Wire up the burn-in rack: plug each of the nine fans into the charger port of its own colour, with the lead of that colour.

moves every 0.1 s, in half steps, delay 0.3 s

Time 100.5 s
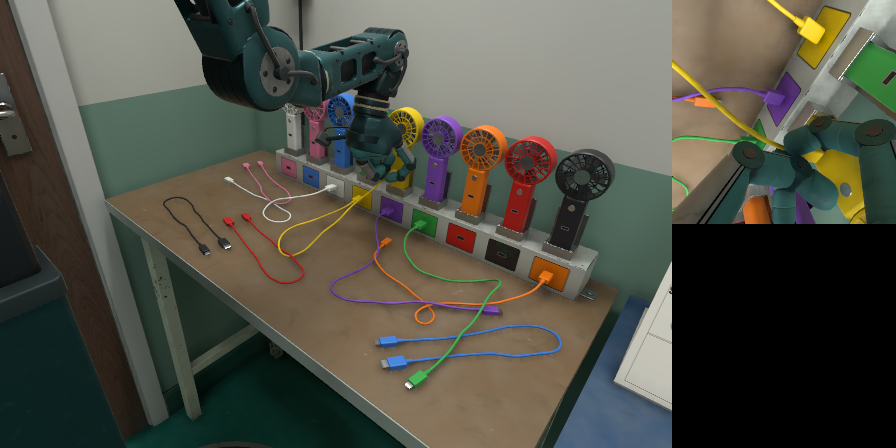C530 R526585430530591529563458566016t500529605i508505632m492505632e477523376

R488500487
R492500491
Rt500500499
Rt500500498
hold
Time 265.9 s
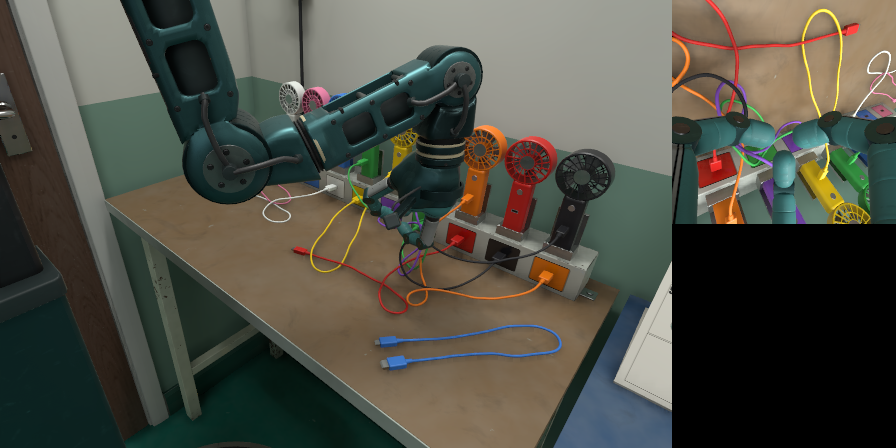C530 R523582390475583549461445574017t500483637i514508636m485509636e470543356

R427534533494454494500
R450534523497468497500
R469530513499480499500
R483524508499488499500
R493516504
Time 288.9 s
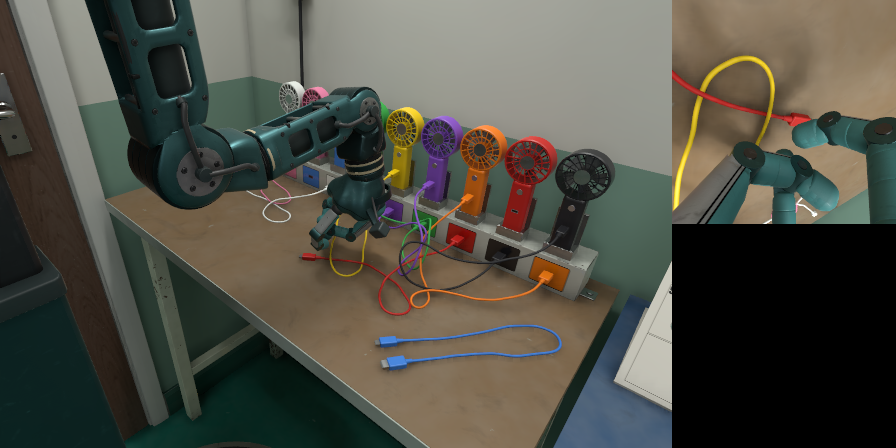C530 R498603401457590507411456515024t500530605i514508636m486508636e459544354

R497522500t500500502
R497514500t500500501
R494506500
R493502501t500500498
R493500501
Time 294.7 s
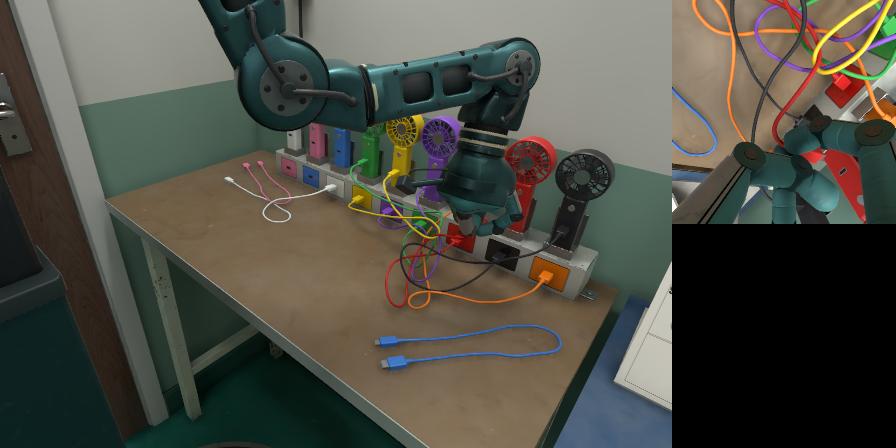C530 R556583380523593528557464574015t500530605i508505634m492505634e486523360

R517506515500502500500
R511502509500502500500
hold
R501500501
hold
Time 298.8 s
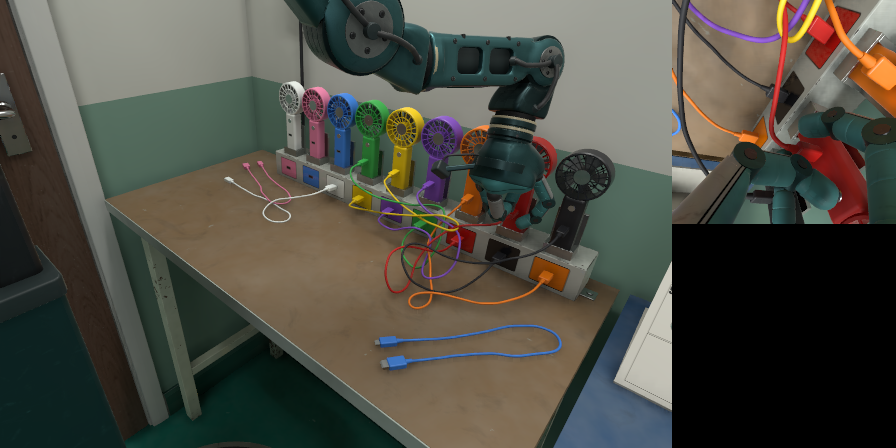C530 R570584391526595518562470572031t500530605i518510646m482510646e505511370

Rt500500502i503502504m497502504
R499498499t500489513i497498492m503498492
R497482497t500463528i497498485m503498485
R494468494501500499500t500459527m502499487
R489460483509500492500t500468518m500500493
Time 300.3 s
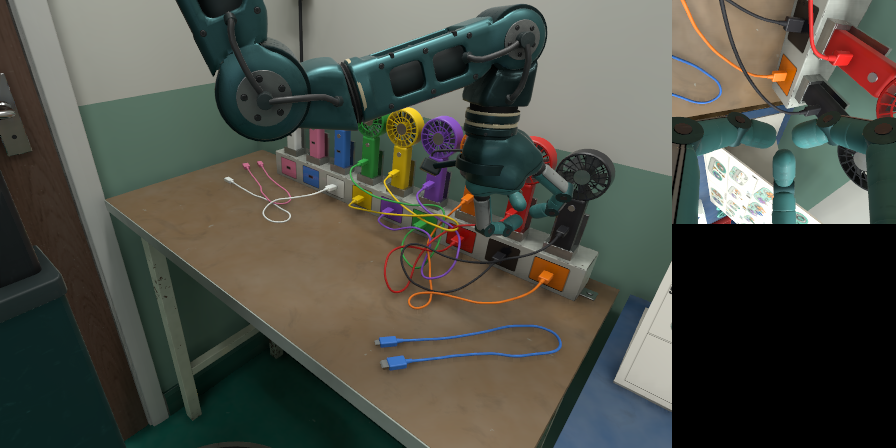C530 R568571371559579516571440536015t500484637i514508637m486508636e482525357

R504502449505558490500
R501502452505556490500
R498504452503556492500
R493506452504558493500
R489506453507558493500
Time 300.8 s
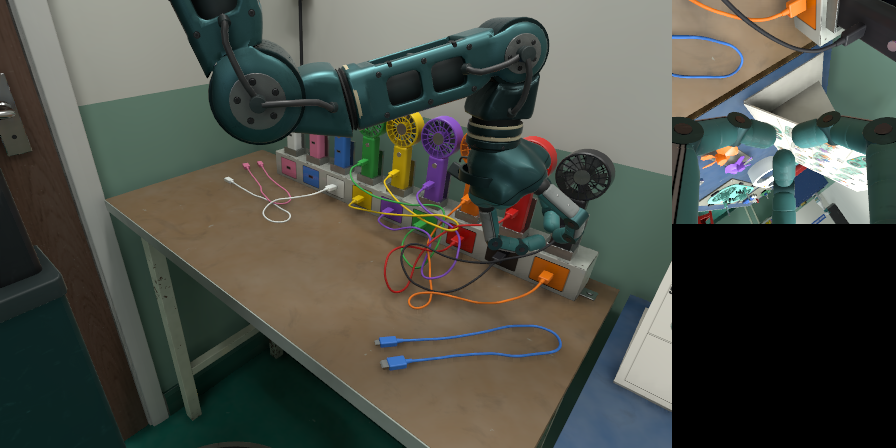C530 R571571356566573483573432492015t500484637i514508637m486508636e481525355

R483506456507558493500
R480506458507558493500
R477508461507558493500
R474510464506558494500
R471512467506558494500
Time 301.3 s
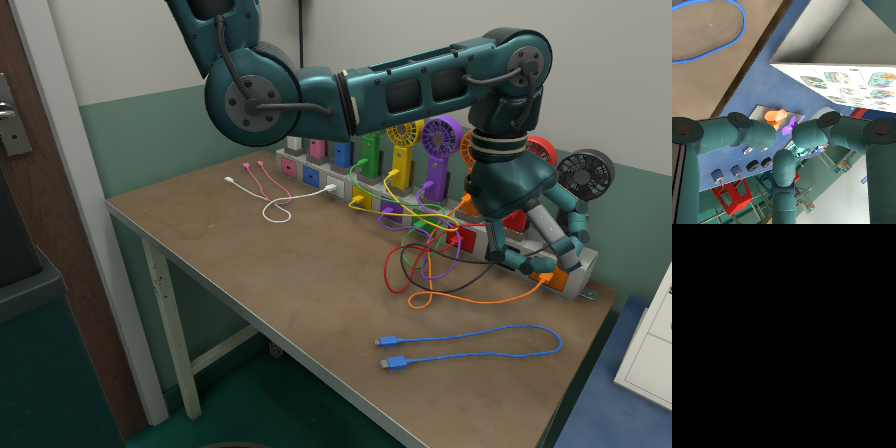C530 R568572344556571458557430457015t500484637i514508637m486508636e481526355

R468510469507558493500
R467512474509558495500
R465512478509556495500
R467514482509556495500
R464514488510556496500
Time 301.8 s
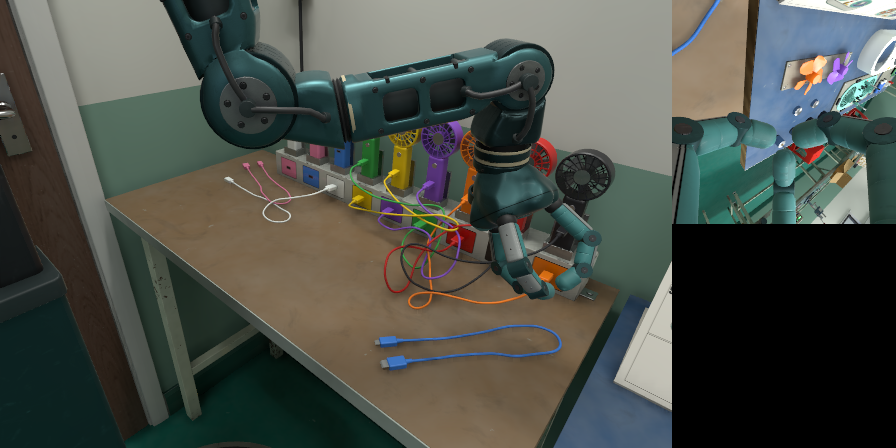C530 R560575335532572439523431431015t500484637i514508637m486508636e480526354

R465514492510556496500
R465514495510556496500
R465516498510556496500
R465516503511556495500
R467516509511556495500
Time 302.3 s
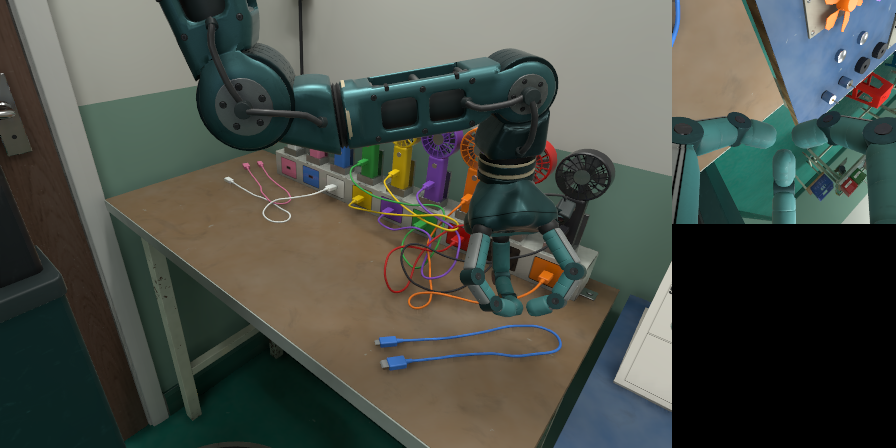C530 R550579331502577436482437424015t500484637i514508637m486508636e480526353

R470514512511556497500
R473516515511556497500
R475516518513556496500
R477514519514556498500
R480514522514556498500
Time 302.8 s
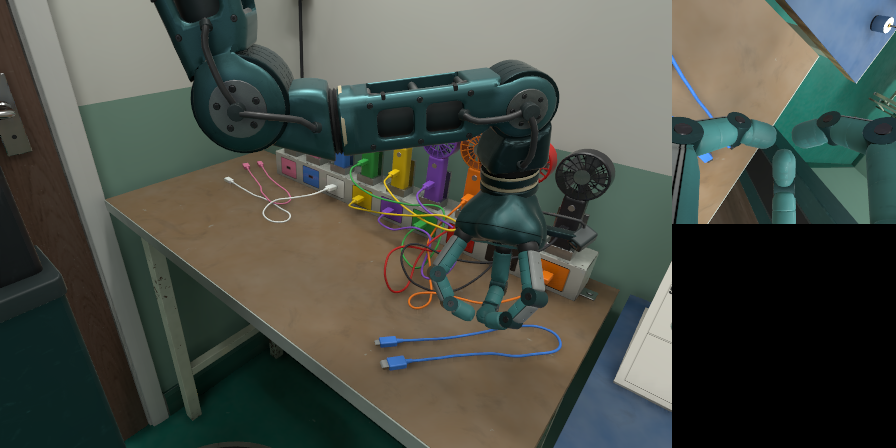C530 R541583333476583450444446437015t500484637i514508637m486508636e479526352

R484518526513556499500
R485522528511554497500
R489526524510544496500
R491532517509534497500
R494530511506522497500
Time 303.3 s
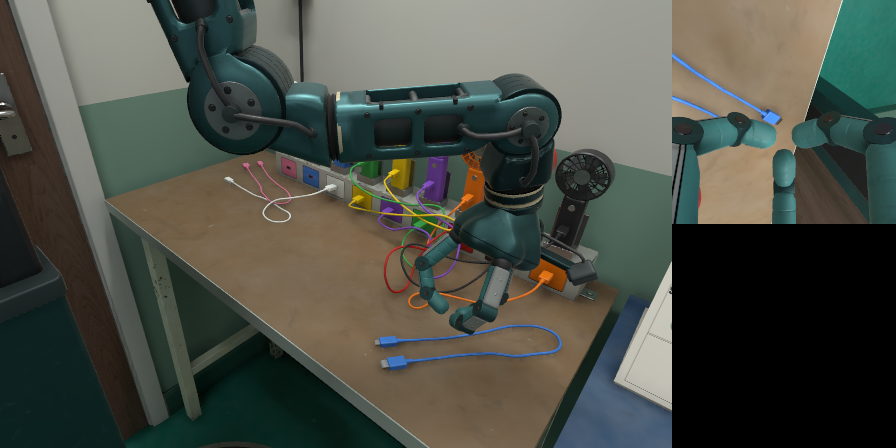C530 R535588340459588477418453467015t500484637i514508637m486508636e479526351

R496524507503512497500
R497514503501504499500
hold
hold
hold
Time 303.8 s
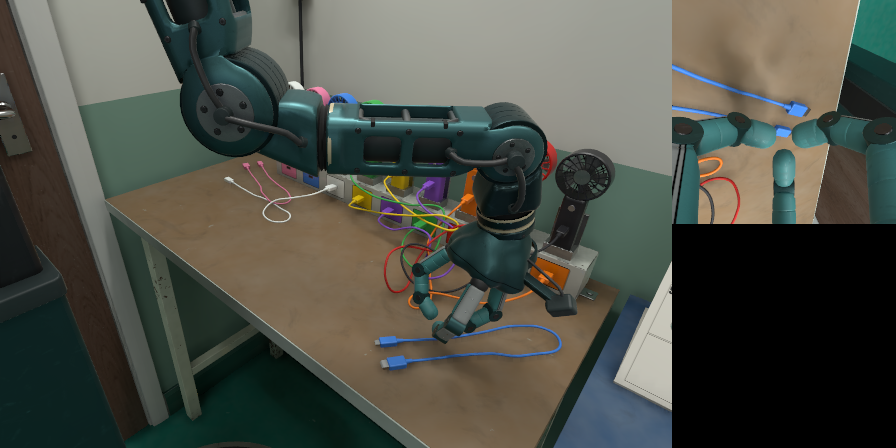C530 R533595344457590492411456484015t500484637i514508637m486508636e477527350

Rt500509508
Rt500513504
Rt500519493
Rt500523483
Rt500522481
Rt500519481
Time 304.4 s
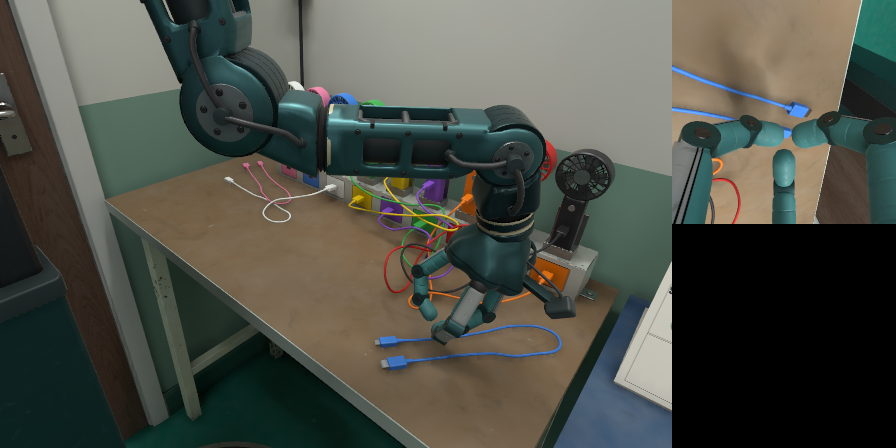C530 R533595343457590492411457484009t500493642i514508637m486508636e477527350

Rt500517481
Rt500513485
hold
Rt500503496
hold
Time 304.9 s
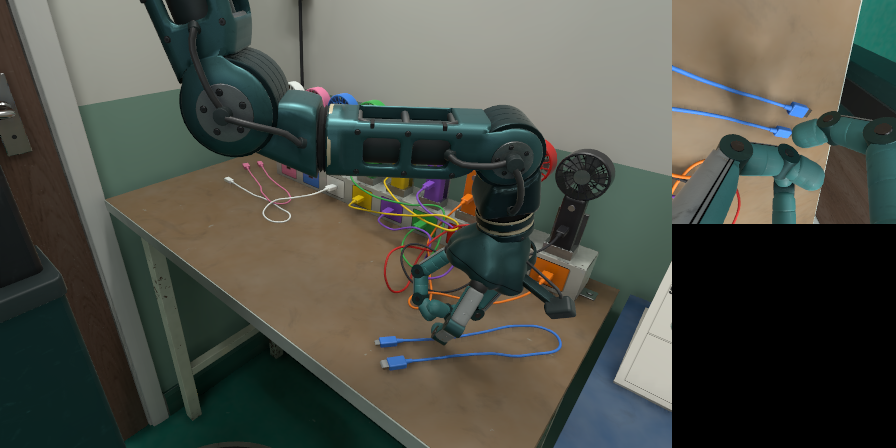C530 R533595343457590492411457484021t500524613i514508637m486508636e477527350

hold
R497506500
R492514500
R486524497t500500498
R483530497
R482538498
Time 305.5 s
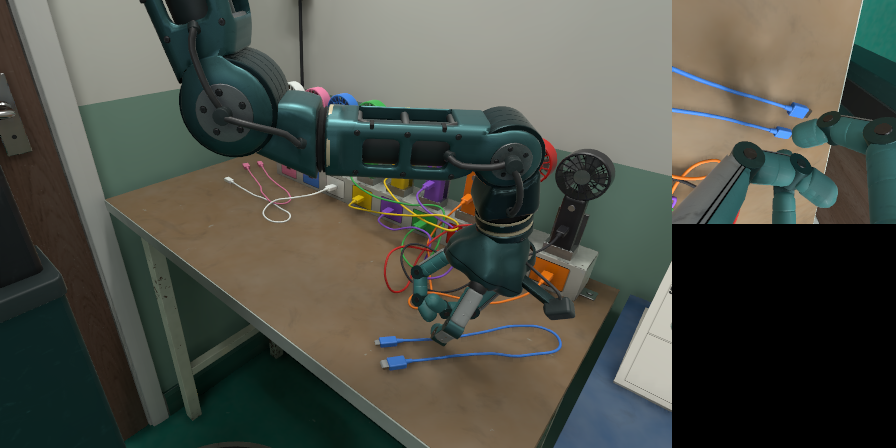C530 R533596343457590492411457484025t500529607i514508637m486508636e477527350

R482540498
R486534497
R490526498t500500501
R496524498
R497522500
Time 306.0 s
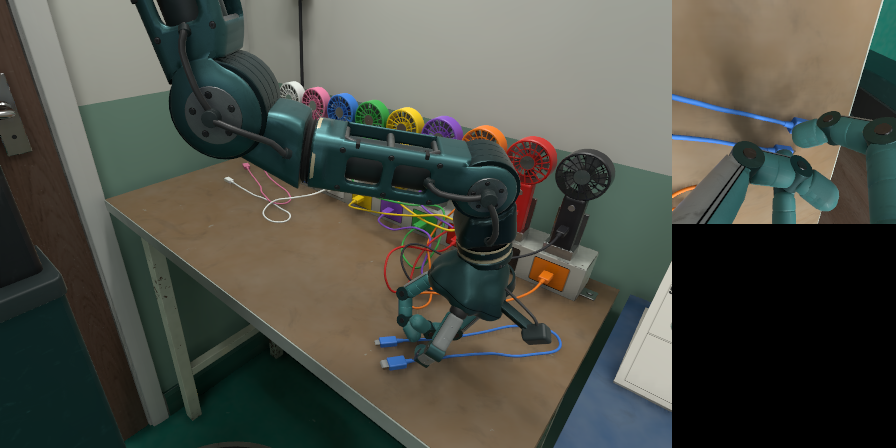C530 R529605343457590492412456484025t500529605i514508637m486508636e475527350

R497514500t500500501
R494508500
R493502498t500500499
R493500498t500500498
hold
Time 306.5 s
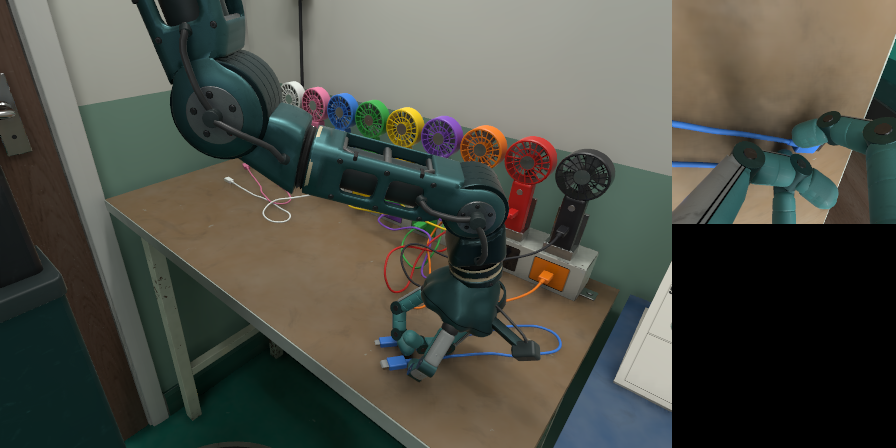C530 R527610342457590492411456484025t500529606i514508637m486508636e475527350

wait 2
Rt500500501
Rt500500502
hold
R500502500
hold
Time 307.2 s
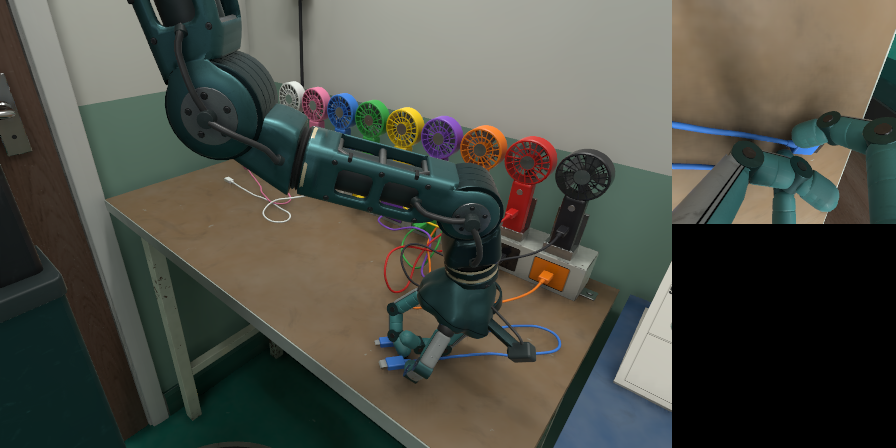C530 R526610342457590492411457484025t500530605i514508637m486508636e474527350

R500500500t500500499
Rt500500498
hold
R500498500
hold
Rt500500501
Rt500500502
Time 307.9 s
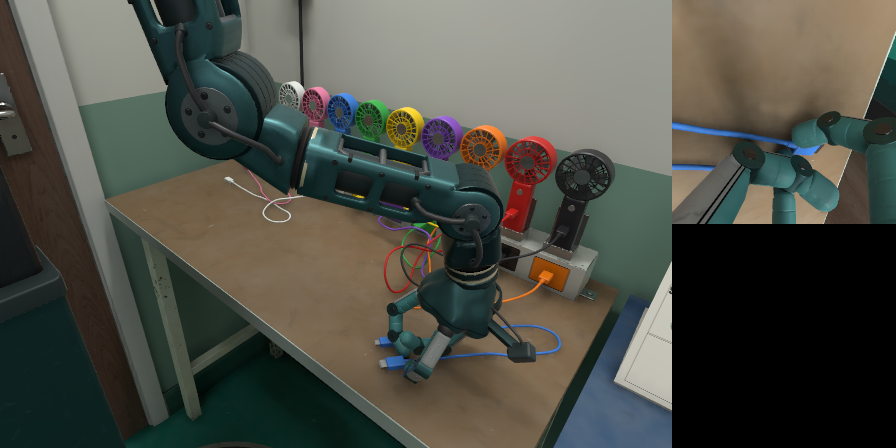C530 R526610342457590492411457484025t500529605i514508637m486508636e474527350

hold
Ri492495501m508495501
Ri490494497m510494498
Rt500500498i486492488m513492488
Ri487492487m513492487
Ri487492487m513492487
Ri487493487m513493487
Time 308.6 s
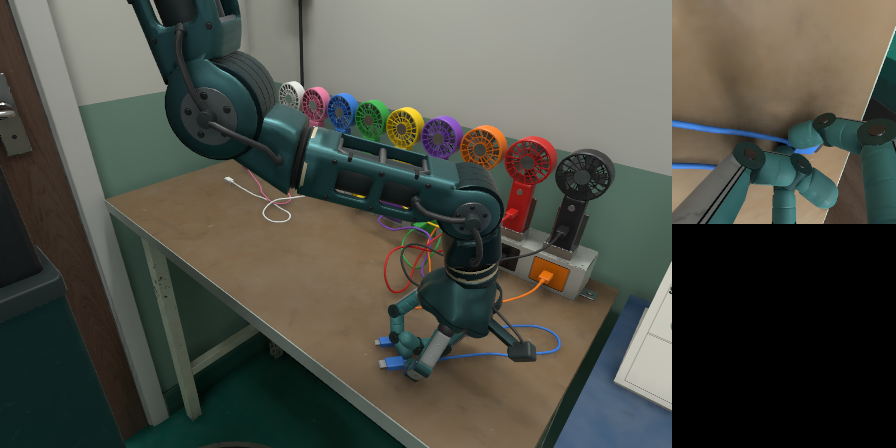C530 R526610342457590492411457484017t500529606i509505637m491505637e474527350

hold
Rt500500501
Rt500500502
hold
hold
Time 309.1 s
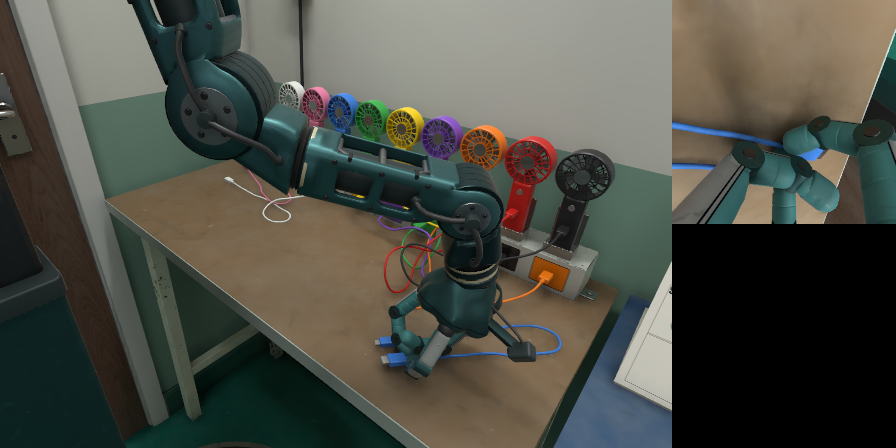C530 R526610342457590492411457484015t500530604i507504633m492505634e474527350

R500496500
R500492500
R500484500
R499472501500498500500
R497454503500494500500
R493440507501488501500
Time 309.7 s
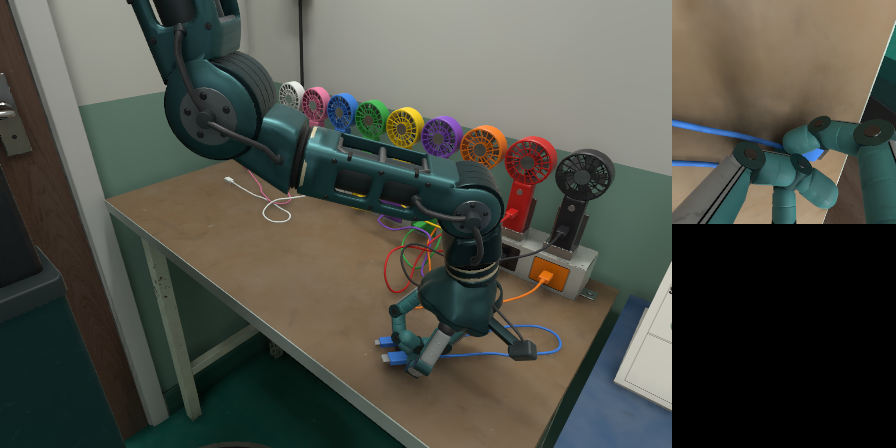C530 R526609342457590492411457484015t500530606i508504633m492505633e473527350

R488444514503472503500
R481456524504456504500
R479470528507448504500
R479480528507446504500
R479484528507446504500
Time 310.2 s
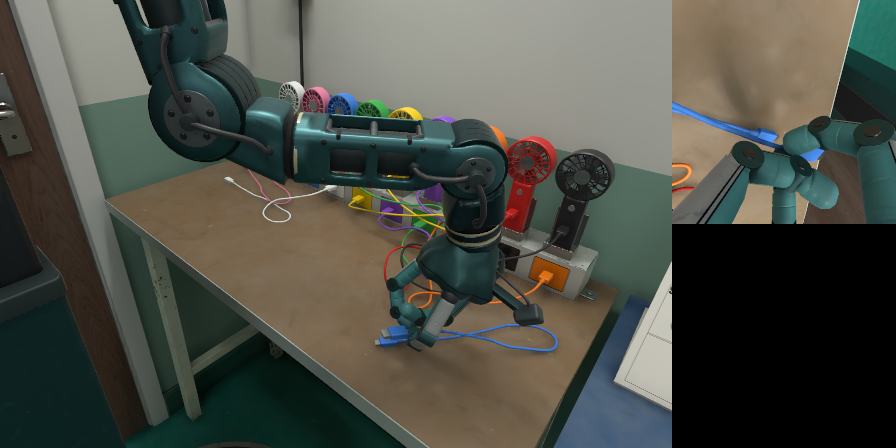C530 R525597344458590489414457474015t500530606i508504633m492505633e469528351

R481484529507446504500
R481486532507448504500
R481486532507448504500
R481486532507448504500
R479486533507448504500
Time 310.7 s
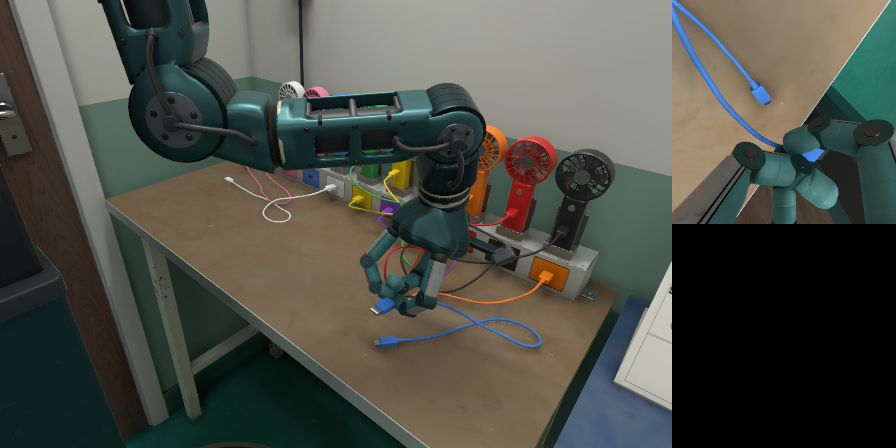C530 R520591350464590474438456435015t500529606i508504633m492505633e463529352

R479486536506448506500
R479486536507448507500
R478486535507448507500
R476486536507448507500
R476486536507448507500
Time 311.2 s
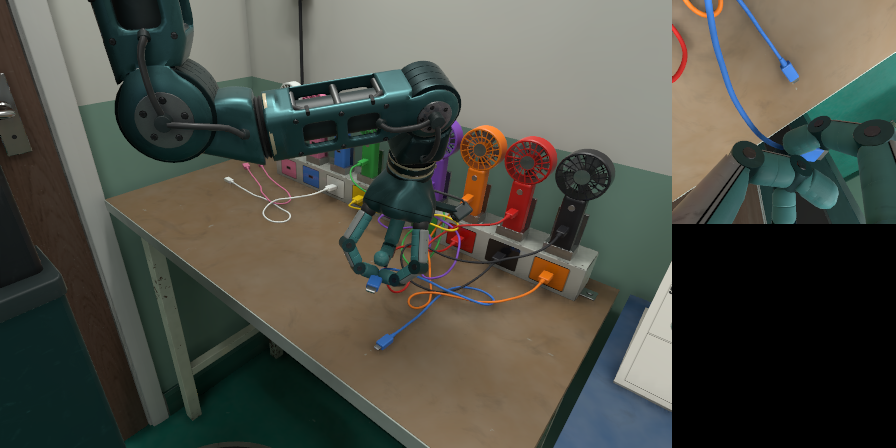C530 R515588359476590464477459412015t500530606i508504633m492505633e460529352

R476488539508450506500
R479488542507450504500
R480488546508450503500
R484490553511450500500
R487494562514450498500
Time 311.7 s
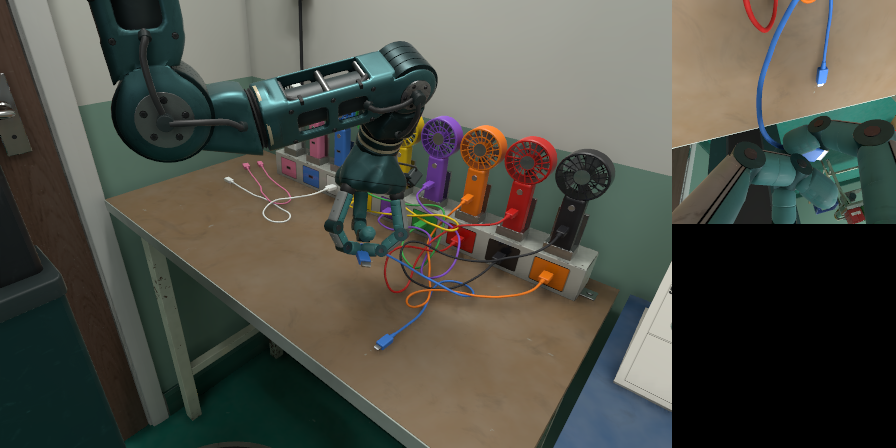C530 R509584368489592461522464409015t500529606i508504633m492505633e458529352

R487494568516450496500
R487494570516450496500
R484494576516450496500
R478494581517450498500
R474496586516450499500
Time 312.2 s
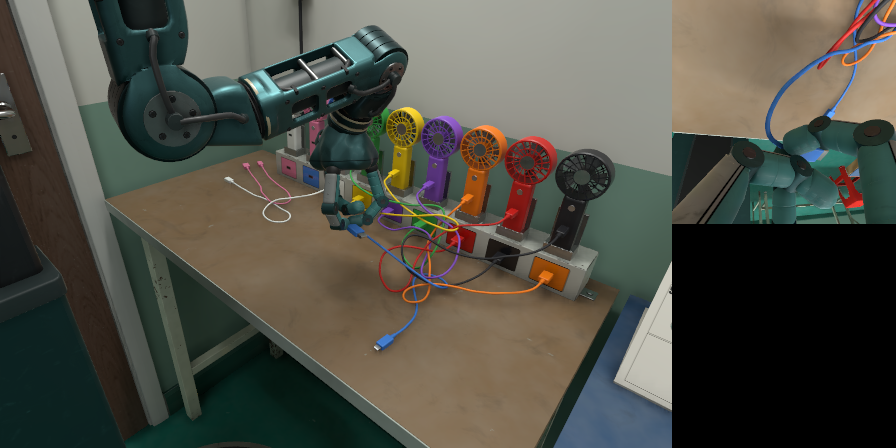C530 R506582383506595469561472426015t500530606i508504633m492505633e457529353

R469498590514450500500
R466500595514448503500
R465504600513448505500
R469508604507448504500
R475512601500450503500
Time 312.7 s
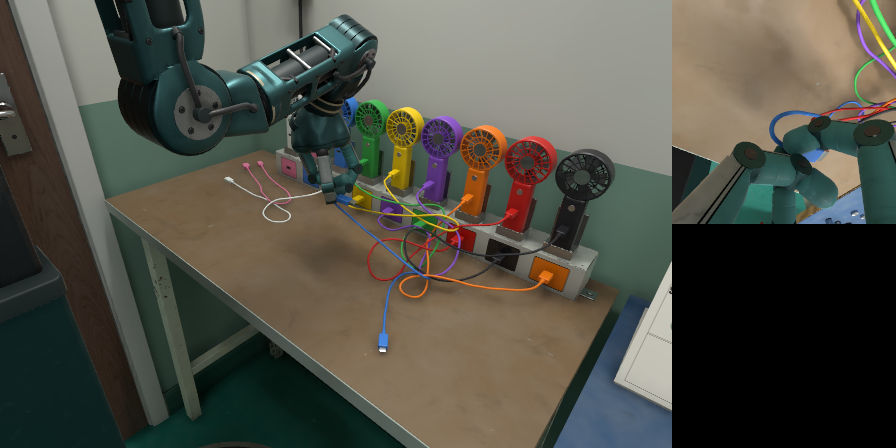C530 R499581408519598490590479461015t500530606i508504633m492505633e461529358

R476512594499448499500
R472512584499448496500
R467510570499446493500
R462506561500446492500
R453504553503448492500
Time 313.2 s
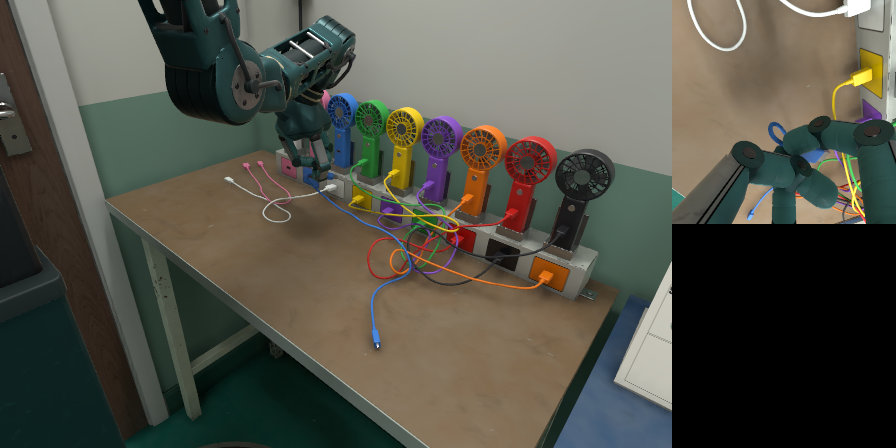C530 R492583432519598500598481501015t500530606i508504633m492505633e467526373

R449504551505448490500
R446506551505448490500
R451506552506450489500
R469510554506460492500
R490516551504472496500
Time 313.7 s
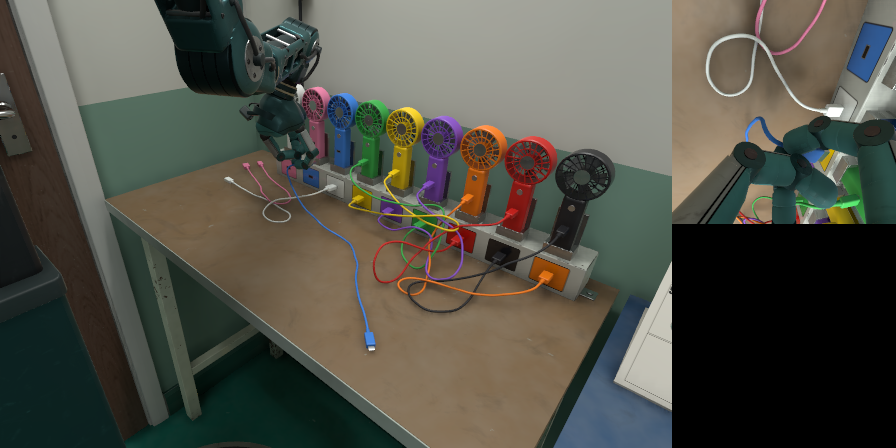C530 R481585448524596511585474546015t500529606i508504633m492505633e465522386

R507516540503484497500
R515512527
R514506517
R511504512501500501500
hold
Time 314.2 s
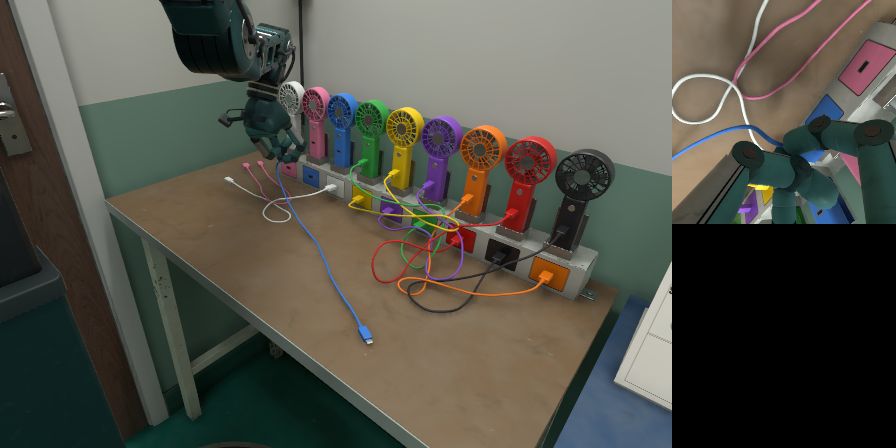C530 R474588461525594523564467569015t500530606i508504633m492505633e462517396

hold
hold
hold
R500502500
R500514500e500512503
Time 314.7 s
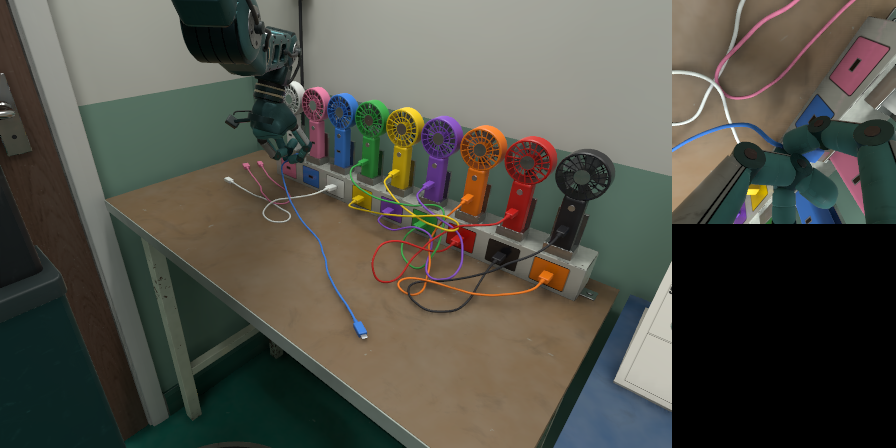C530 R477590464524594524564466569015t500530606i508504633m492505633e464515399

R500530500e500530503
R500546500e500542503
R499554501e500542503
R499548501e500540503
R500542500e500540500
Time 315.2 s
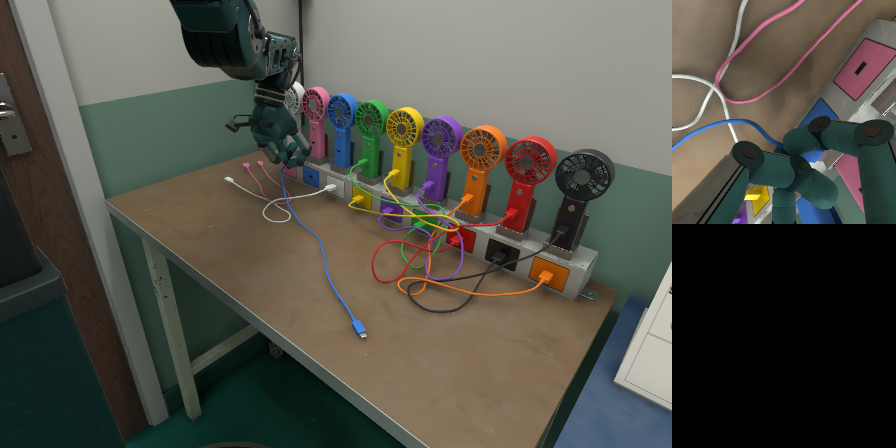C530 R477593464524594523564466569015t500530606i508504633m492505633e464517399

R501538499e500542500
R501530499e500544497
R500516500e499532496
hold
hold
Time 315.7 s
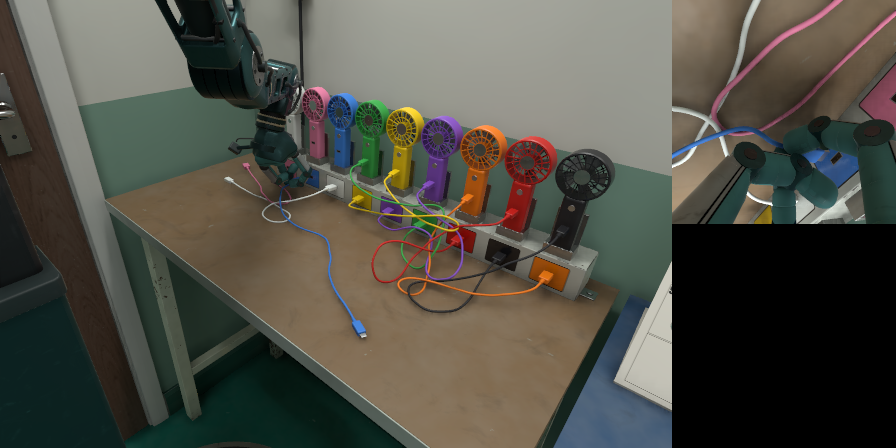C530 R477605464524594524564466569015t500529606i508504633m492505633e464528400

hold
hold
R503498500
R506494503499500501500
R511492506497500503500
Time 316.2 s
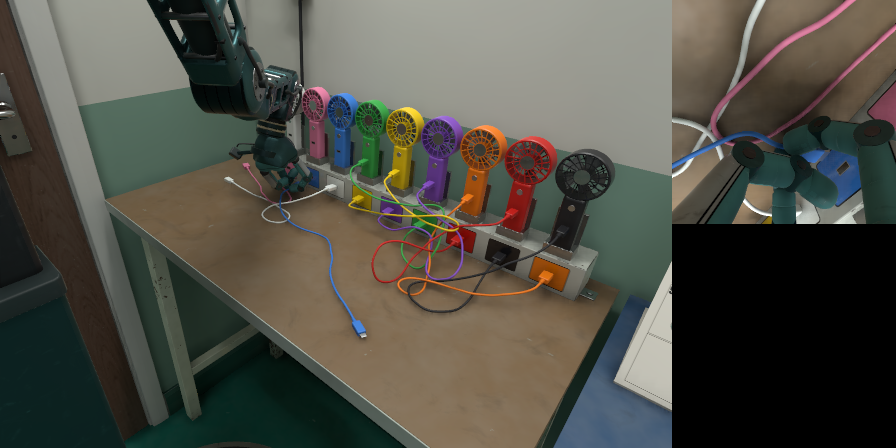C530 R477607464524594524564466569015t500530606i508504633m492505633e464532399

R513490507498502504500
R511492506
R508492506499502501500
R507496504
R507498507
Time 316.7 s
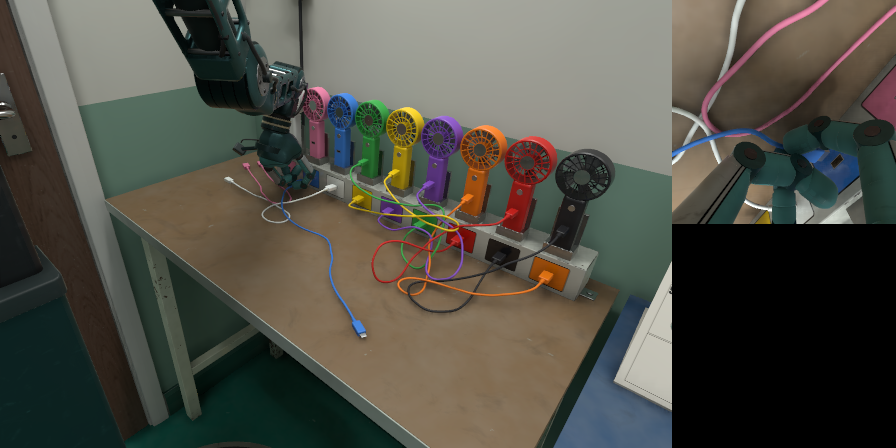C530 R479605465522595522565468569015t500530606i508504633m492505633e465530401

R506502506
R506500506
R506500503
R504500504
R504500504
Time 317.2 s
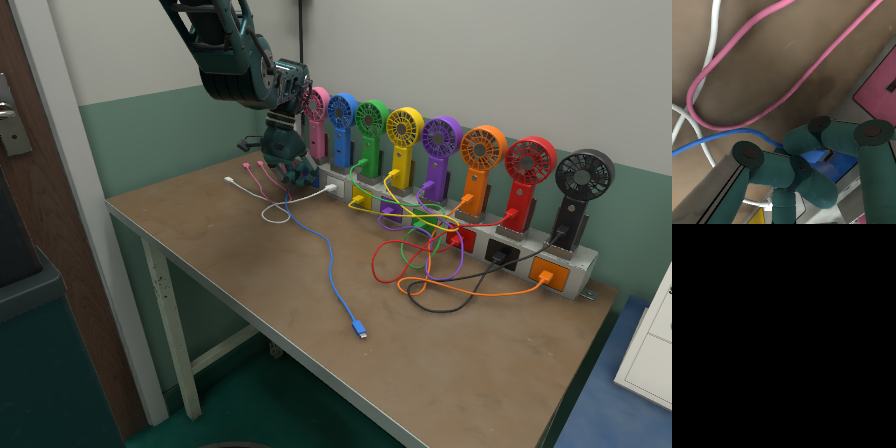C530 R480605467522595521566469569015t500530606i508504633m492505633e466528404

R506500506
R511500512
R515498516
R519498520
R522498523
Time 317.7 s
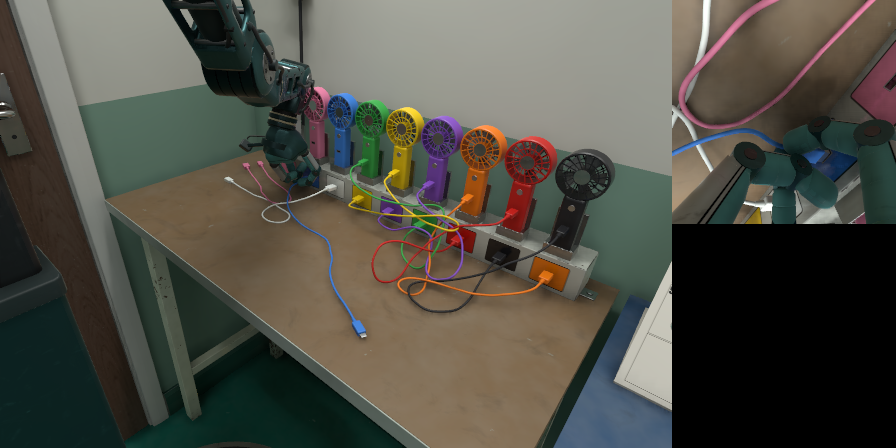C530 R481605468522595521565469569015t500530606i508504633m492505633e467527405

hold
hold
R505498509503500500500
R500496500
R499498499
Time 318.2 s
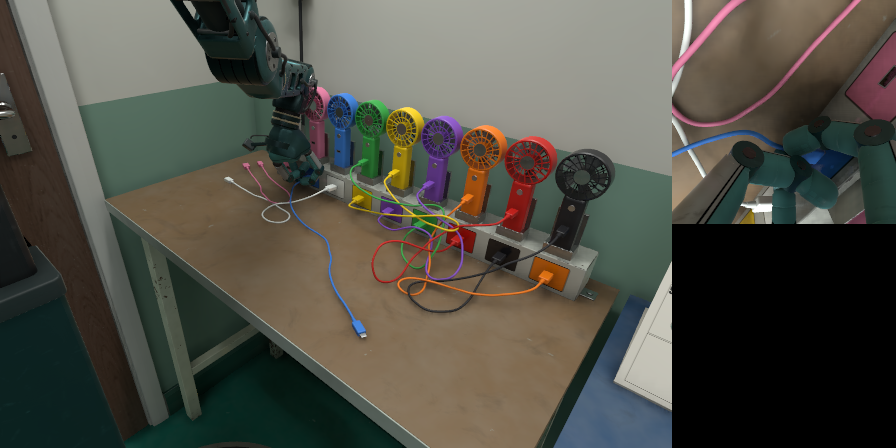C530 R483605469522595521565470569015t500530606i508504632m492505632e469524409

R499500499t500500499
hold
hold
hold
hold
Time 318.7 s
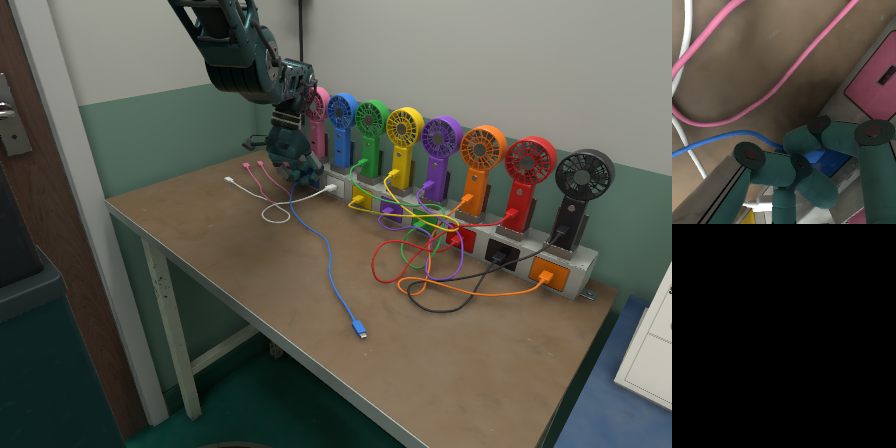C530 R482605469522595522565469569015t500530606i508504632m492505632e468526406

R499500499
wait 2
Rt500500501i512507506m489506504
Ri515509510m485509510
Rt500500499m485509509
Ri515509508m490506507
Ri499500504m503498504
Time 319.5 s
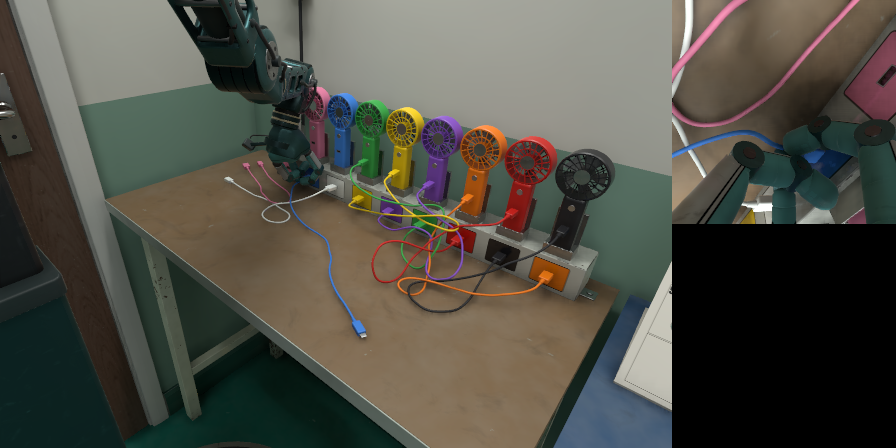C530 R482605469522595522565469569016t500529606i508505633m491505633e468526406

Ri492496503m508495503
Ri492495502
Rt500500501i493496503m506497503
Ri497498503m502499503
Rt500500502i499500504m500500504
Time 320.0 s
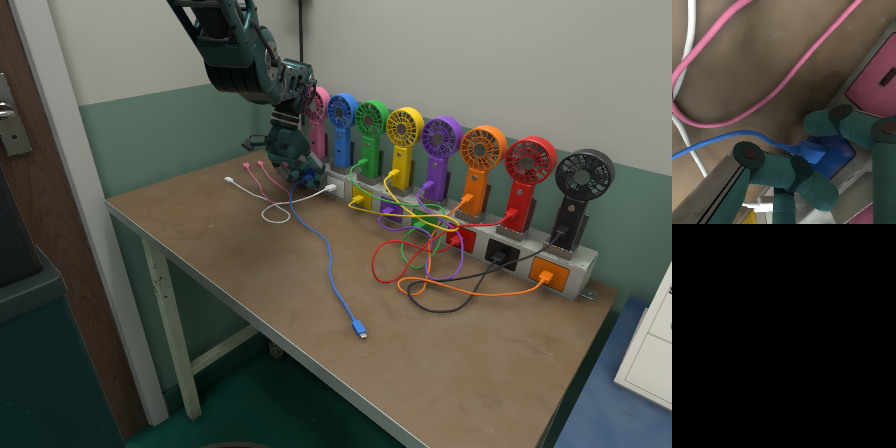C530 R482605469522595522565469569034t500529605i521512645m481511644e468526406

Rt500500501i502501504m497501504
Ri503502504m496502505
hold
hold
R497482497t500477521i515509493m485509493
R494464494t500455530i510506485m490506485
